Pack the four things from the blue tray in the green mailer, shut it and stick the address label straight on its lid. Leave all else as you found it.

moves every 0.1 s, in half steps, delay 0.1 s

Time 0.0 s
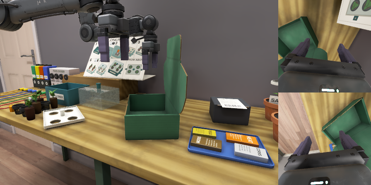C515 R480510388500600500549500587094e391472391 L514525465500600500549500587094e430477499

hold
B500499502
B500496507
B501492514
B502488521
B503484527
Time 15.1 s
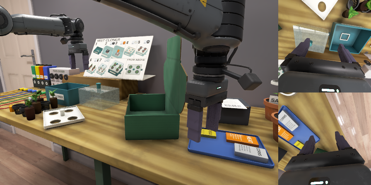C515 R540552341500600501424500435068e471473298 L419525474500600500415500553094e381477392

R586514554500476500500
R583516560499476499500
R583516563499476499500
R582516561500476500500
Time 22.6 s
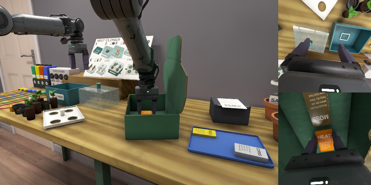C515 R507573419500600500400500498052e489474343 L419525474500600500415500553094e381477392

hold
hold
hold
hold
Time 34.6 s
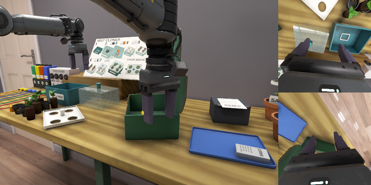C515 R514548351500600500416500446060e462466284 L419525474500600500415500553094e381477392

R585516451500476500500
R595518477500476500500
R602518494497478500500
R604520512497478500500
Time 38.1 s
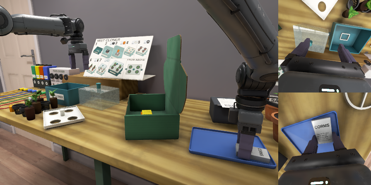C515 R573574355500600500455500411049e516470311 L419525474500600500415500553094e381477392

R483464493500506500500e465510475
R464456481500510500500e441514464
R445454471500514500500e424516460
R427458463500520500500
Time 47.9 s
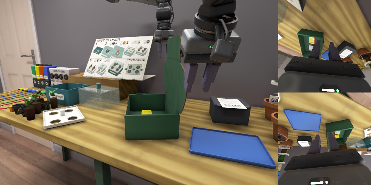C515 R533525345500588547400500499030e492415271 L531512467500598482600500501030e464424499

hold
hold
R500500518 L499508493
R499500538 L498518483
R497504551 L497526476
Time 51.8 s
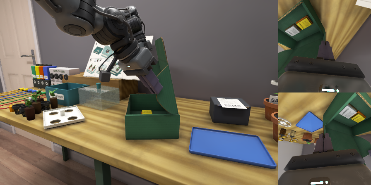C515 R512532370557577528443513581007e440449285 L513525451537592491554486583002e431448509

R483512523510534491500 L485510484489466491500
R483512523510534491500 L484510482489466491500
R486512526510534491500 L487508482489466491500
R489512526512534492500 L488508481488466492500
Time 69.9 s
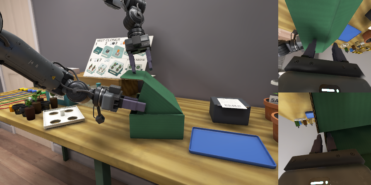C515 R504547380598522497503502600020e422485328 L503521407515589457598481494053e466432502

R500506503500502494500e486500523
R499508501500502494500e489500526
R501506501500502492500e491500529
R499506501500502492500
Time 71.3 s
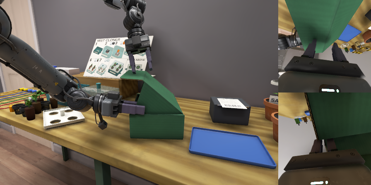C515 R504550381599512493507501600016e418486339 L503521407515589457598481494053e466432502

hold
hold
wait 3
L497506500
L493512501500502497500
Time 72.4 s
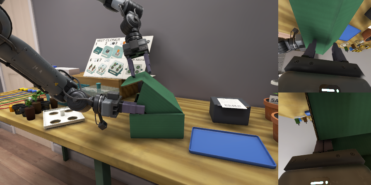C515 R503550381599511494506501600007e418486339 L502525407520587456596474493052e464435503

L507534502501500489500
L511530501500500492500
L510520499500500494500
L507510499
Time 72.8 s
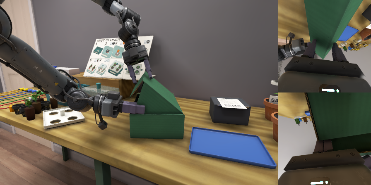C515 R504550381599512493507501600007e418486339 L503531408526586456594467493053e462440504

L503508500500500500497
hold
L500506500500500500509
hold
hold
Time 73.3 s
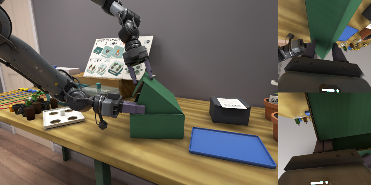C515 R504550381599512493507501600007e418486339 L504531408527586456594467493054e462440503

L500504500500500500500
hold
hold
hold
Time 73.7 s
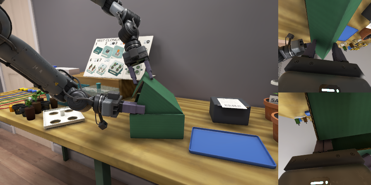C515 R504550381599512493507501600007e418486339 L504531408527585456594467493053e462440503

L507510499500500506500
L514516498501498513500
L523520498502498520500
L524522500503498524500
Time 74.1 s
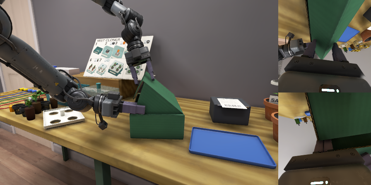C515 R504550381599512493507501600007e418486339 L505532407522587456596472493054e463440502

L521522500503498524500
R499496499500500500511 L516520499503500519500
R496496498 L508516500502500511500
hold
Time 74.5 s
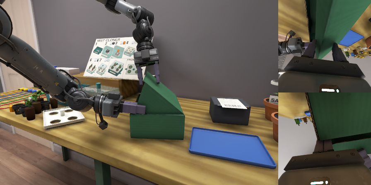C515 R504550381599512494506501600007e419486339 L510534407509590457599486493054e468439495

hold
R497502500
hold
hold
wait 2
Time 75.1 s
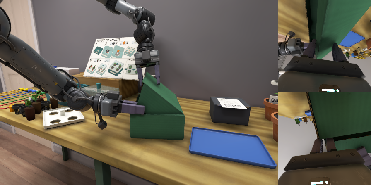C515 R503550381599512493507501600018e418486338 L510535407509590457599487493054e468440494

R487498501
R472496501
R456494502
R452488497503498500540 L499506501500500500500e503496497
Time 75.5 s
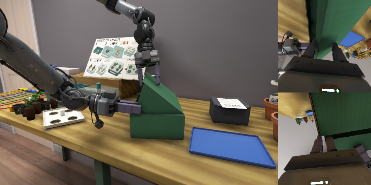C515 R499549381599512493507501600018e416485339 L510535407509590457599487493054e468440494

R460478485510496502540e462472467 L494514500499500493500
R478468472514494504540e465468437 L490522501499500484500
R500456457521490505540e484466401 L486532499499500474500
R521448449526486509540 L484538501497500470500
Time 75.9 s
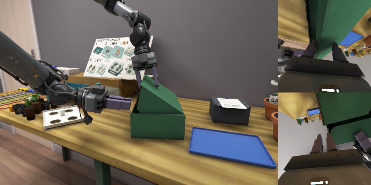C515 R492543377599515498503493600024e409479331 L508538407517588456597478493054e467441496

R540450451529484509528 L483536499499498474500
R553458461531486510500 L483532499498498480530
R567472475529486512500 L484526501499500493500
R577486487528484513500 L483518502501500507500
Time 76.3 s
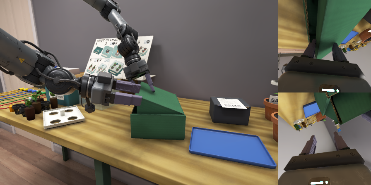C515 R502533367597522513494470595059e413471306 L505545407533583455592460494055e460448501

R589494498527482516500 L486510502501500516500
R596500503526482517500 L492506500502500520500
R595502504526484517500 L489506499503500521500
R592502504524484518500 L487508501502500520500
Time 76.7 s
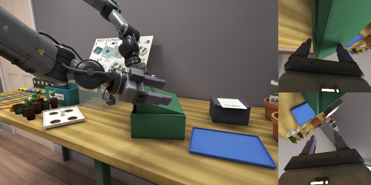C515 R522532367591528531487450585059e428470292 L502547408523587456596471494085e461449499

R590504505523484520500e593492460 L487512501499500517500
R590504508521484521500 L487518501501502513500
R586508515523484523500 L490524501
R581514522521484524500 L492526500501500504500
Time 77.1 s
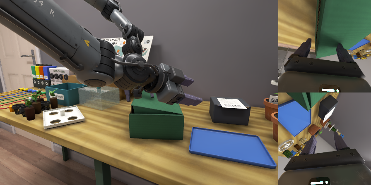C515 R542533369581535547486433573059e447468284 L500550408514589457598481493084e462449497

R578520530520486525500 L494524500e502508487
R576522534520486528500 L497522500e502506490
R573524537520486528500 L499518501
R570524537517488528500 L499512501
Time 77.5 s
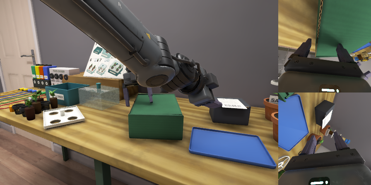C515 R560537375568541561493421560059e465470285 L499555408513589457598482494084e462451495

R567524536515488529500 L497512500
R567522536515488529500
R563524538514488525500
R554526540512490522500
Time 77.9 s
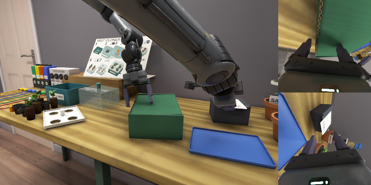C515 R575543384553545572506413550059e482474294 L499555408515589457598481494084e462452495

R543522536508494515500
R531516529505496509500
R512512516
R504502504
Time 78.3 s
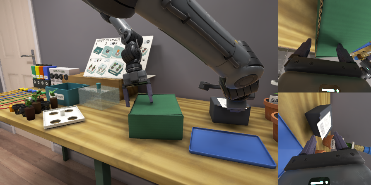C515 R584547391545545577513411545059e494477306 L499555408515589457598481494084e462452495

hold
hold
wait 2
R499502499
hold
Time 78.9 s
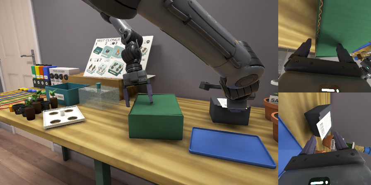C515 R584547392545546577513412545059e495477307 L499555408515589457598481494084e462452495

hold
R499500499
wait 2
R504504507 L499488501
R509508516 L503462503503500506460
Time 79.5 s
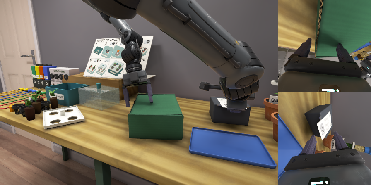C515 R584548391545546577513412545059e494477307 L499555408514589457598481494084e462452495

R511510525 L521432511507500507460
R514512525500502500500 L534418518511500509460e534436499
R514514525 L550418523515498511500e543428483
R513514523 L559422530521498511460
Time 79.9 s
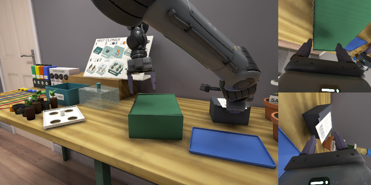C515 R587550397545546577513412545059e497479312 L504540411509592462599487493072e466443496

R510510518 L566426532522498513467
R508506512500500500460 L563430532522498513500
R504504504500500500460 L552442526518500511500
R500502503500500500460 L539458519515500508500
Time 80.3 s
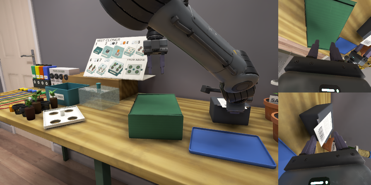C515 R589552400545545577513412545059e499480318 L518524418501597478600497493032e475428488

R497502500499500501460 L521478511
R499502499499500501460
R500500503500500500471
R501498507
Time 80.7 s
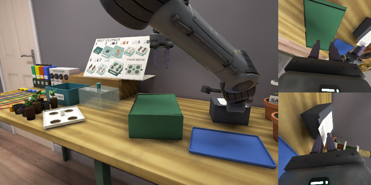C515 R589552399545547576513412546010e500480318 L522520420499598483600500493032e478423483

hold
hold
hold
hold
R501484501
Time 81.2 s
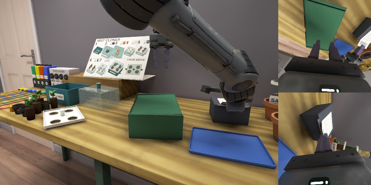C515 R589552400545546576513412546000e500480318 L522520420499598483600500493032e478423483

R501464501
R500448500e498486467
R499440496e497482460
R500434497e498484464
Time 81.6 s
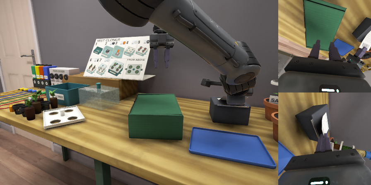C515 R589545401545546576513412545000e499478314 L522520420499598483600500493032e478423483

R501436501e499486469
R501446501e500486476
R500460500
R500478500
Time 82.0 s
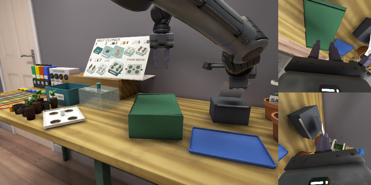C515 R589532400545546576513412546000e499475307 L522520420499598483600500493032e478423483

hold
R500500500
hold
hold
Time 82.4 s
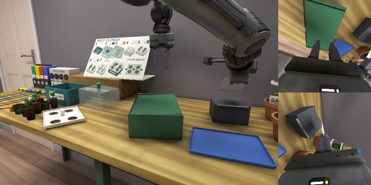C515 R589529400545546576513412545000e499474305 L522520420499598483600500493032e478423483

hold
hold
R501500501
hold
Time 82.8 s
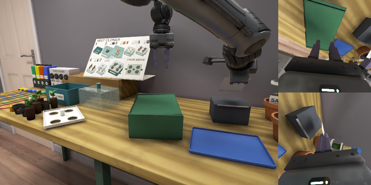C515 R589529400545546576513412545000e499474305 L522520420499598483600500493032e478423483

hold
hold
B500502497
B500509487
B501519473
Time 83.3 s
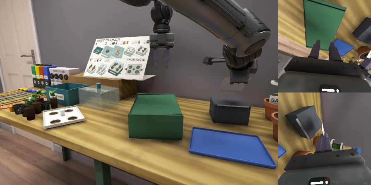C515 R589529400545546576513412545000e498474306 L522520420499598483600500493032e478423483

B502529459
B503537448
B504543439
B504547432
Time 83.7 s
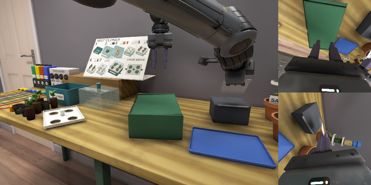C515 R584529391554546570519412544000e483474308 L519520418497598483598500481032e484423487

B504549429
B505549429
B505547431
B504543437
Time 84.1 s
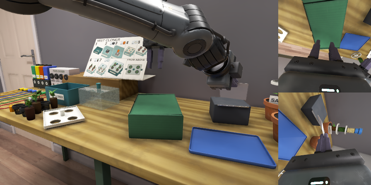C515 R571529376568546557528412539000e455474317 L514520417493598484592500461032e494423491

B503538445
B503531455
B502522468
B501512482
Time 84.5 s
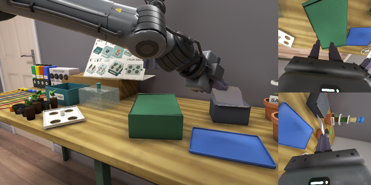C515 R559529366577546545534412533000e434474328 L510520417490598486584500445032e503423493

hold
hold
hold
hold
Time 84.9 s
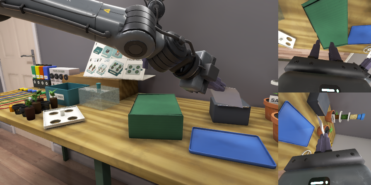C515 R557529364578546542535412532000e431474330 L510520416490598486582500443032e505423493

hold
R485502516500508500500 L507500502500492500500
R470502535500518500500 L514500504500484500500
R451506557500526500500 L518500508500476500500
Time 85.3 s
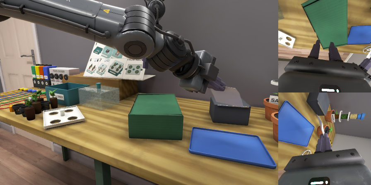C515 R556529365579546540535412531000e429475331 L510520416491598485583500445032e505423493

R444504563500532500500 L522500507501472499500
R438502569500536500500 L525500507501468499500
R435502571500538497500 L528500507500466500500
R434504573500538497500e436540587 L529500509500468500500
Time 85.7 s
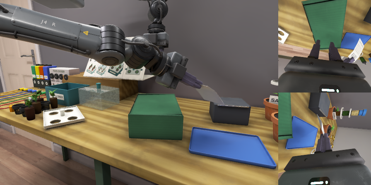C515 R544530379586547521542412522000e413483340 L515520417494599484593500463032e505424495

R432504571500538500500 L525498507500470500500
R434504570500538500500 L521498503500476500500
R431504573499538499500 L517500504500482500500
R432504571499536499500 L508500503500490500500
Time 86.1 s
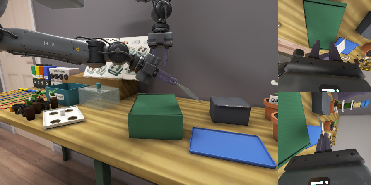C515 R529530395589546496547412509000e400491362 L521519419498599483599500485032e505426497

R437504567499534499500
R450502555497528500500
R462502542497522500500
R482500522499512499500
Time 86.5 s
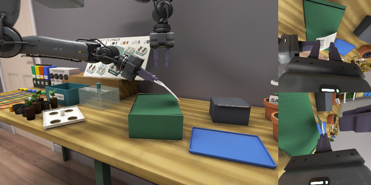C515 R515531409585546474547412498000e393493388 L522520419498599483599500490032e505426498

R495500507
hold
hold
R497516503 L499520493
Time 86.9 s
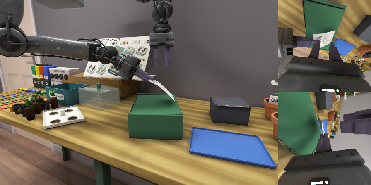C515 R512531412583546469547412496000e392492394 L522519419498599483599500489032e505426498

R490532501 L497540481
R480542499e496500493 L496556471
R474544501e493498493 L496568469
R476544503e493498498 L496576466
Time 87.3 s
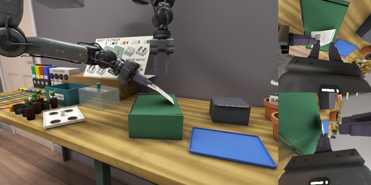C515 R510537412583546469547412496000e392492393 L521527416498599483599500489032e503431492

R479542503e496498501 L496578469
R486536502e501500501 L498572477
R493530501e504502502 L499564484
R496522501e505502503 L499552493
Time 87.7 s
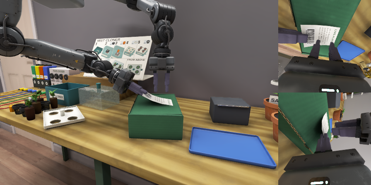C515 R505546412583546469547412496000e391491393 L521544409498599483599500489032e497440481

R497516500500502500514 L500538497
R500510500 L500526500
R500502500 L500516500
R501496499
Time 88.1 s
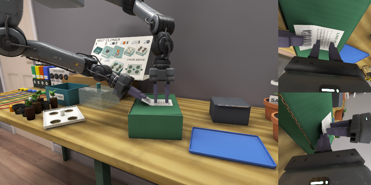C515 R505550413583545468547412495001e392492394 L521553408498599483599500489031e493446476

R500496500 L499510501
R501494499
R500492500
R494492503
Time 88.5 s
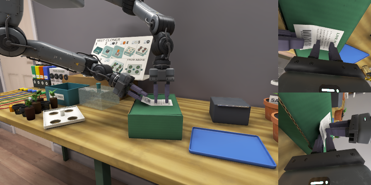C515 R505549412583545468546412495014e392492394 L521553408498599484599500489031e493446475

R483490508
R470480511
R461470513
R451460517 L497504500
